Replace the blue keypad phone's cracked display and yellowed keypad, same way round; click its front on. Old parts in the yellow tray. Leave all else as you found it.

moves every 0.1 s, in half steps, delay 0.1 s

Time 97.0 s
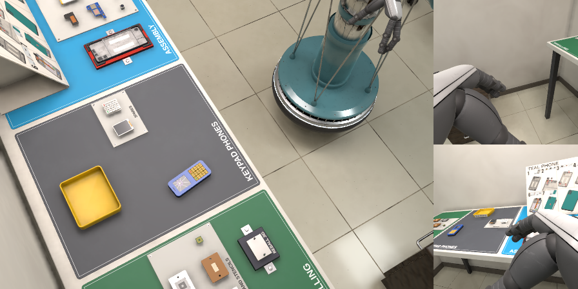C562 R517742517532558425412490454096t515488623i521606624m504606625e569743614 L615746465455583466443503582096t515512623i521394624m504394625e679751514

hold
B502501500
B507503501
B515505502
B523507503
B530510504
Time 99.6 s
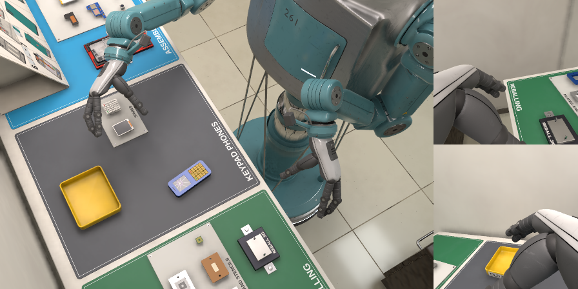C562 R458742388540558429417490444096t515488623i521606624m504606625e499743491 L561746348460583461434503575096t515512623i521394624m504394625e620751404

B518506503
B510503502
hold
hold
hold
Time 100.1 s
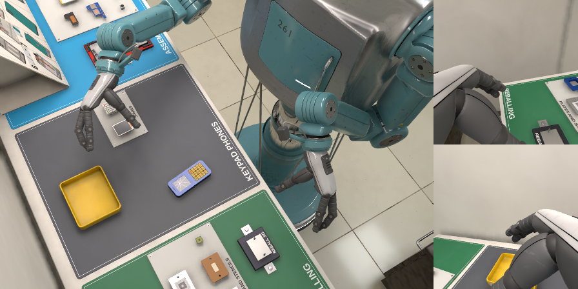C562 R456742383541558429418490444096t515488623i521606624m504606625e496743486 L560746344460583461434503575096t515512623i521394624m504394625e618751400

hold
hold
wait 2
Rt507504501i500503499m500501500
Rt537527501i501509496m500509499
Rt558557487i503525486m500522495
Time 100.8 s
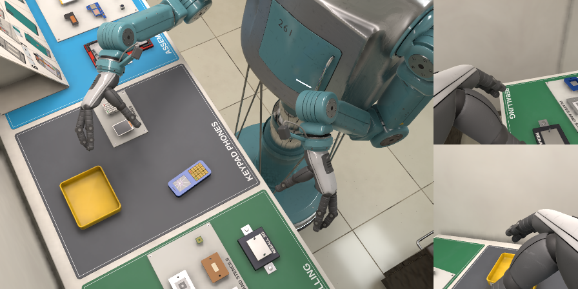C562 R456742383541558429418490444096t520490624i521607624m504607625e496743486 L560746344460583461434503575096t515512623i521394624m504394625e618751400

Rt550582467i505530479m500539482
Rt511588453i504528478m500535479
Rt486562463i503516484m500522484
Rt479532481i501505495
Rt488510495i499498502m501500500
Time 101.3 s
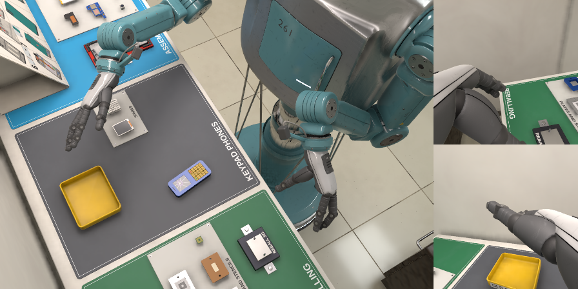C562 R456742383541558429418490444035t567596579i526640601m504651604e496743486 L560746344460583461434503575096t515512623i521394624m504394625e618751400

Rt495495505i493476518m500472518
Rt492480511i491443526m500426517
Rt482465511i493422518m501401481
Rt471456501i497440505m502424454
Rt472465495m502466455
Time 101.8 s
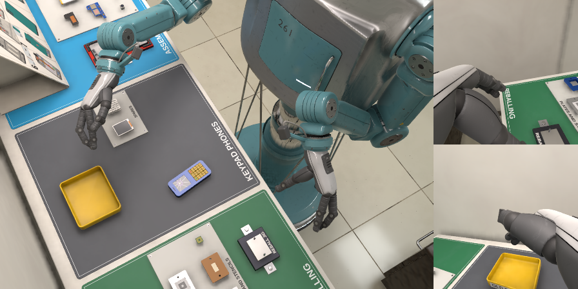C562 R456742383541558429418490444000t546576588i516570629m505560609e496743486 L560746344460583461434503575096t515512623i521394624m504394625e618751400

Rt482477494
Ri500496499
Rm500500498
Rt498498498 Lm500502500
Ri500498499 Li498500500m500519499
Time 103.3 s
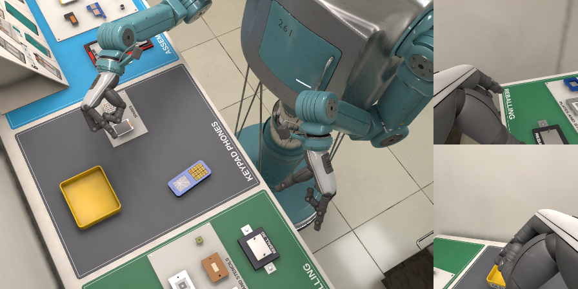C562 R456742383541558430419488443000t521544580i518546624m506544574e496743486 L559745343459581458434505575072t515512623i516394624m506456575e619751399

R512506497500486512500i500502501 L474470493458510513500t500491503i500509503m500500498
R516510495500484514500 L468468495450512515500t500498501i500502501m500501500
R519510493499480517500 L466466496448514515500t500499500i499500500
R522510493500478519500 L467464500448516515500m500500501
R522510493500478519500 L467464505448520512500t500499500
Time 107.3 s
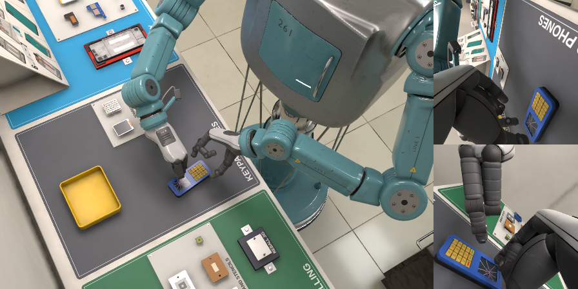C562 R494772373517594470546466418000t521544580i518548625m506544574e489738475 L508768378449577461564502423037t515489624i515417625m506456574e611734349

L497516507
hold
L500500500
hold
R503504493 L496504500
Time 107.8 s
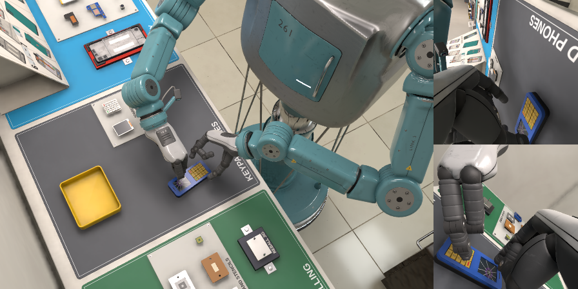C562 R494772373517594470546466418000t521544580i518548625m506544574e489738475 L507772379449577461564502423037t515489624i515417625m506456574e611735350

R505512485499502498500 L490514499500502500500
R504518483 L489522498
R502524492 L494526499
R501526497 L500528500
R500524500 L501526502
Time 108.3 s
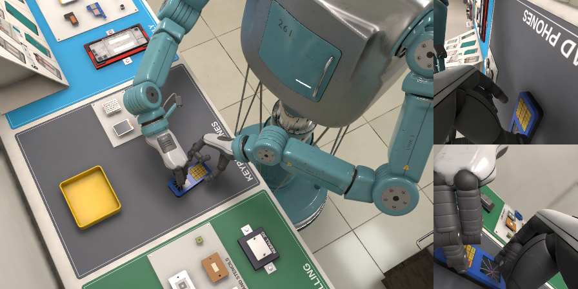C562 R495777371517594470545465418000t521544580i518548625m506544574e491739472 L506777379449577461563502422037t515489624i515417625m506456574e610736352

R500516500 L500522500
L500518500t500499500i500501500
R500504500 L500510500t500495500i500505500
R500510500 L500504500
R500516500i499500500 Lt500495500i500505500
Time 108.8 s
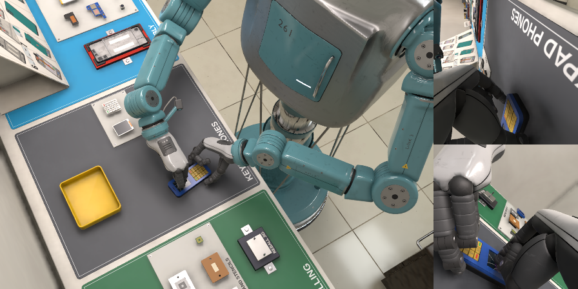C562 R495779370517594469545465418000t521544580i518547624m506544574e491740472 L506781379449577461563502422032t515486624i515421625m506456574e610737353

R498524501 Lt500496500i500505500
R499530503i499501500 Li500505500
R499536503 Lt500501500i500501500
R499540503i499502501 Lt501482497i502518497m500500498
Ri499501500 Lt503465490i504534489m500500497
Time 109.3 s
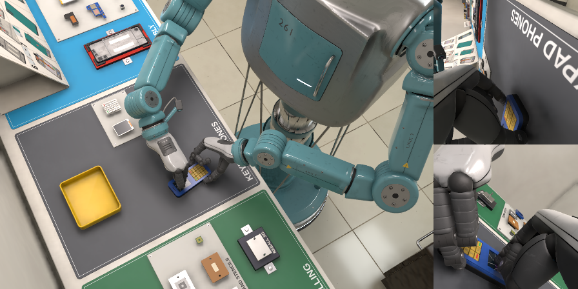C562 R495779370518593467545463419000t521544580i517546624m506544574e492740472 L506781379449577461563502422027t515483624i515425625m506456574e610737353

Ri499503501 Lt505454482i507543481m500500497
Lm500500497
Lt506453480i509545479m500500497
Ri499502501 Lm500500497
Ri499503501 L498500497m500500497
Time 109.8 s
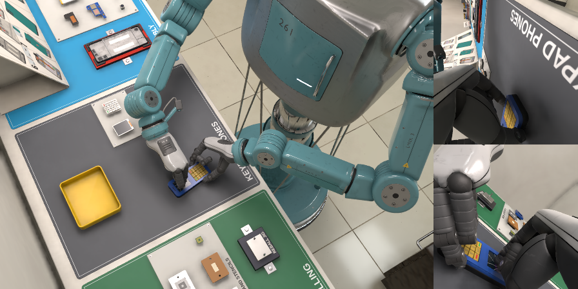C562 R495779370518593467545463419000t521544580i517547624m506544574e492740472 L506781379449577461563502422024t515481624i514426625m506456569e610737353

hold
Lt505454481m500500497
L496502493
Ri499503501 Lm500500497
hold
Ri499503501
Lm500499499
L497500495
L497496495
Ri499504501 L496494493
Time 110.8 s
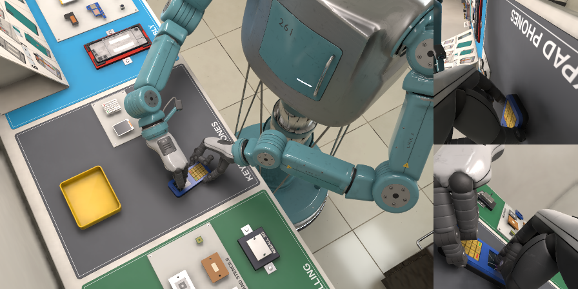C562 R495779370518593467545463419000t521544580i517547624m506544574e492740472 L506781379449577461563502422025t515480624i514426625m506455563e610737353

L495490496
L497488495
L498492497
Ri499504501 L498494497
L499494498500500500500
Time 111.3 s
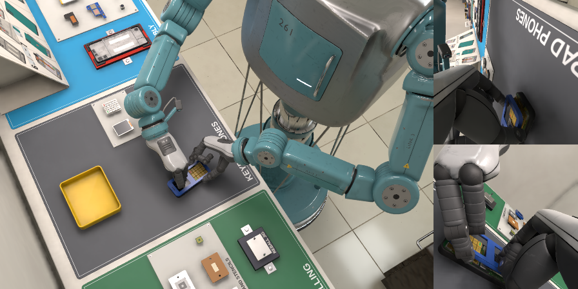C562 R495779370518593467545463419000t521544580i517547624m506544574e492740472 L506778379449576461563502422025t515481624i514426625m506455563e610736352

L498494497
hold
hold
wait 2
Ri499505501
L499504498
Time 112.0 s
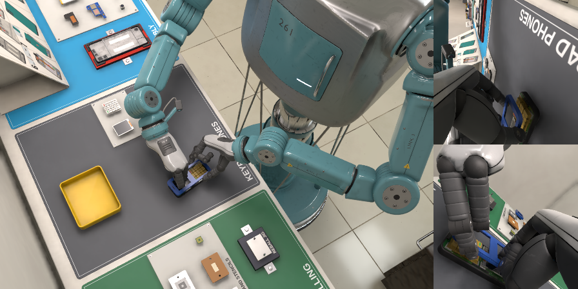C562 R495779370518593467545463419000t521544580i517547624m506544574e492740472 L506777379449576461563502422025t515481624i514426625m506455563e610736352

hold
hold
R499536503i499506501
R499518503 Lt503460485i507540484m500499499
R499496503 Lt502467489i506534488
R500472500504500502500i499506501 Lt501472492i505529491
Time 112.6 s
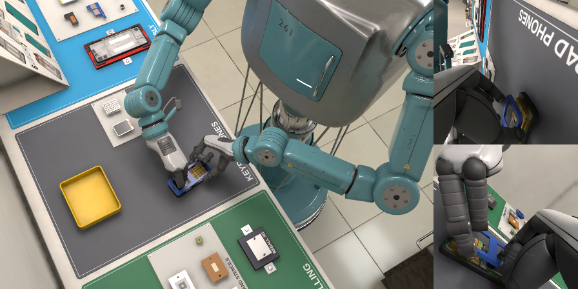C562 R495779371517594469545465418000t521544580i517548625m506544574e491740472 L506778379449577461563502422025t514481624i516426625m506455562e610736352

R500450500 Lt502475494i503526493
R498448504i500501500 Lt502477495i502524494
R496458505i500499500 L502500499t503478496i501522495
R497474502 L512496482t503479496i501520495
L528490465t503480496i501519496
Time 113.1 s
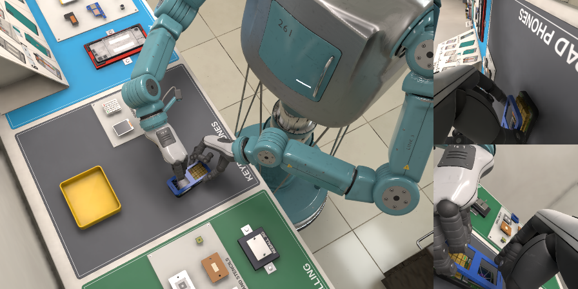C562 R494768371517594470545466418000t521544580i517547624m506544574e488738473 L507777377449576461563502422027t514482625i516426625m506454562e611735351

R500500500 L540484451i502518496
L546478442t502481496i502518496
L554470432499500498500
L561466425
L563462421t502482496
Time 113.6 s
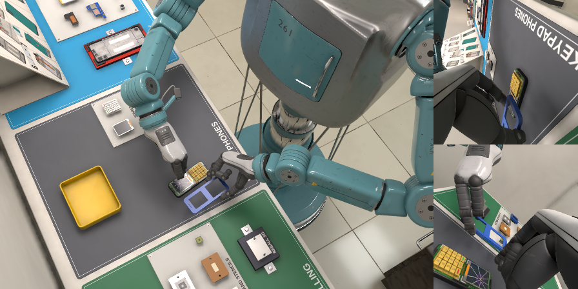C562 R494768371517594470545466418000t521544580i517548625m506544574e488738473 L520770361449577460563501422027t514482624i516426626m506454562e626723339

L562464422499500498500i501517496
L550470437
L536478456
L518490476
hold
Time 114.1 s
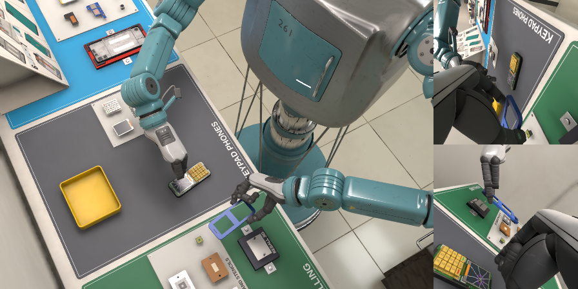C562 R494768371517594470545466418000t521544580i517548625m506544574e488738473 L532763347450577460563501422027t515482624i514426625m506454562e638708333

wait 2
L500500500
hold
Rt500500508i499508502
Rt498491529i498527504
Rt496467543i497545502
Rt495449534i499548498
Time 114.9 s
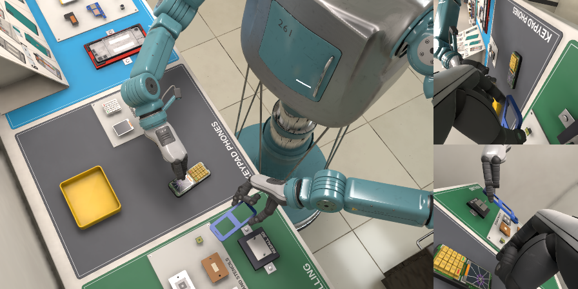C562 R494768371517594470545466418006t519536609i515570629m506544574e488738473 L532763347450577460563500422027t515482624i514426625m506454562e638708333

Rt496454515i500536495
Rt498472500
Rt499488497
hold
R500502500501500502500t500504501i500497501
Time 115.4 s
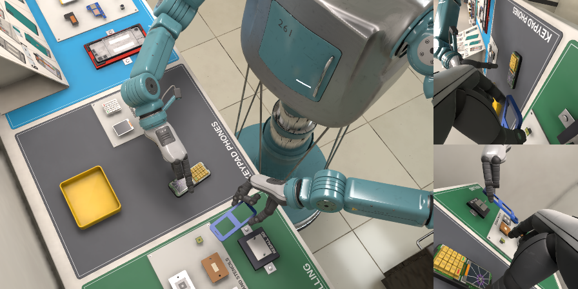C562 R494768371517594470545466418071t515488623i515606624m506544574e488738473 L532763347450577460563500422027t515482624i514426625m506454562e638708333

R502506499508496505500t500511501i500491502
R502514496514492510500t500515501i500489502
R505520492518488512500t500512497i500488500
R505522492521488515500t500510492i500489494
R506522494524486515500t500512484i500490489
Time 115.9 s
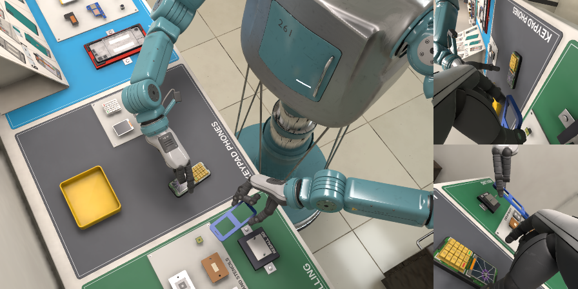C562 R495772371510598483554481418045t516506622i515589624m506544574e486735467 L532763347450577460563500422027t515482624i514426625m506454562e638708333

R504522495524486515500t501510485i501489483
R504520495520488513500t501510489i501490487
R504516495515492512500t500504496i501490493
R503508498509496506500t500503498i500497498
Rt500501500
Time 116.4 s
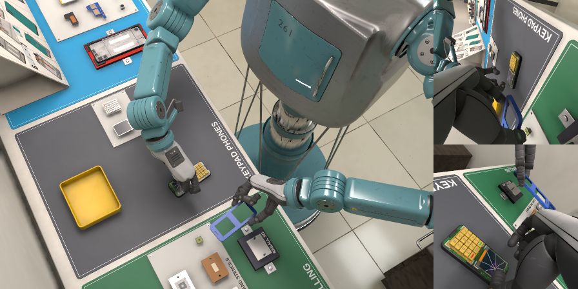C562 R495777370500600500562500422025t516519607i516573608m506544574e485731458 L532763347450577460563500422027t515482624i514426625m506454562e638708333

R500500500t500503499i500498499m500500499
Rt500501500i500498500m501500500
Ri500499500m501500500
R499506498t500503499i500497499m500500498
R499518498t500501500i500500501m499500500
R502528499t500501500i500497500m499500500
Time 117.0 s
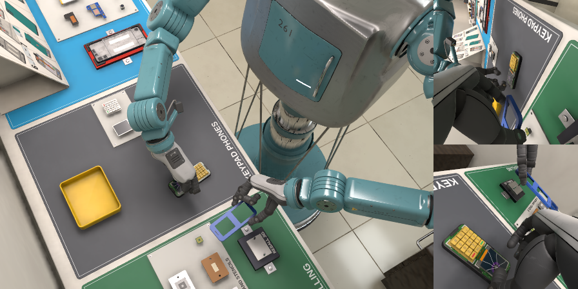C562 R495778370500600500562500422020t516522606i517571607m506544573e486731457 L532763347450577460563500422027t515482624i514426625m506454562e638708333

R502530499i500501501m500500501
R500526500498500501500
R500520500
R498512501
R498510501
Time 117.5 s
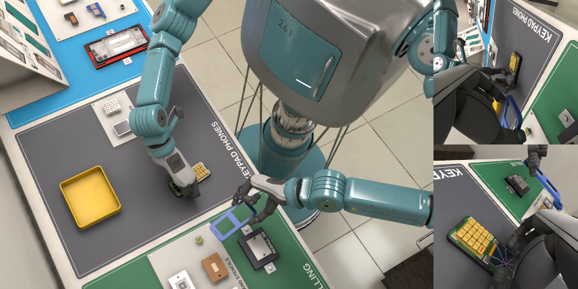C562 R495783370500600499562500422020t516523605i517572608m506544574e487732457 L532763347450577460563500422027t515482624i514426625m506454562e638708333

hold
Rt501500502i500498500
Rt501503502i500495500
hold
Rt501503502i501495500
R501508502i500501500
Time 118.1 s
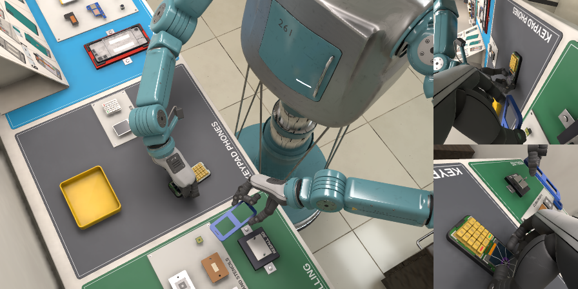C562 R495783370499600499562500422016t517525605i517568608m506544574e487732457 L532763347450577460563500422027t515482624i514426625m506454562e638708333

Rt501502502
Rt501502501
Rt501502502
Rt501502502
Rt501502502
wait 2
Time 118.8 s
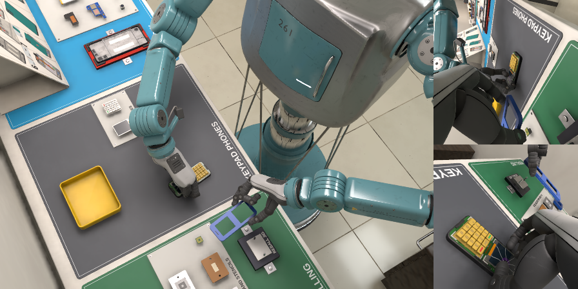C562 R495783370499600499562500422011t517530605i517570608m506544574e487732457 L532763347450577460563500422027t515482624i514426625m506454562e638708333

Rt500500502
Rt500500502
Rt500498502i500499500 Lt501483497
Rt500497501i500497499m500500499
Rt500499500i500495498m500500497
Ri501496499
Rm500500497
Rt501500501m500500497
Rt501500502i500497499m500500497
